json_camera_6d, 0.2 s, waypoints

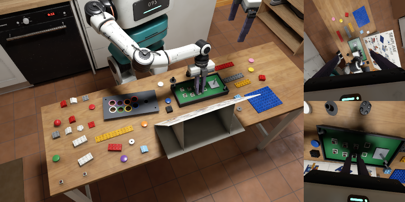R 257 -57 1234, 8 74 66, 95 -25 17, 20. L 356 -309 964, 1 55 83, 8 83 -55, 128. Base. Camera 1046, -1 -55 -83
{"right": {"position": [0.257, -0.057, 1.234], "rotation": [-0.294, -0.617, 0.730, 0.952, -0.255, 0.168], "gripper": 0.020}, "left": {"position": [0.356, -0.309, 0.964], "rotation": [0.997, -0.073, 0.040, 0.083, 0.829, -0.553], "gripper": 0.128}, "base": [0.000, 0.000, 0.000]}

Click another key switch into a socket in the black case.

{"right": {"position": [0.256, -0.059, 1.231], "rotation": [-0.294, -0.619, 0.728, 0.952, -0.253, 0.169], "gripper": 0.028}, "left": {"position": [0.356, -0.309, 0.964], "rotation": [0.997, -0.073, 0.040, 0.083, 0.829, -0.552], "gripper": 0.128}, "base": [0.000, 0.000, 0.000]}
